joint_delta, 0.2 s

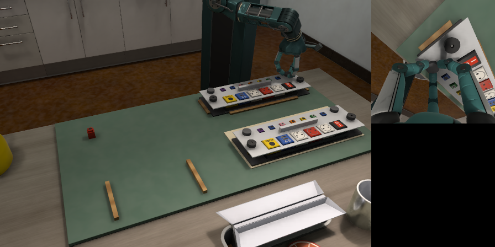R joints -96 8 83 39 -81 101, -27 352 811, 0 1 -100, 99 -14 -1, 19, tips 0 -18 151, 16 9 151, -15 9 151. Torso joints 770. Base. Camera 1134 798 1457, -61 -51 -61, -64 77 -1

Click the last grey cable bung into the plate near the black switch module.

R500494511500498502481t500504498i494496498m506496498 T499 B500500500
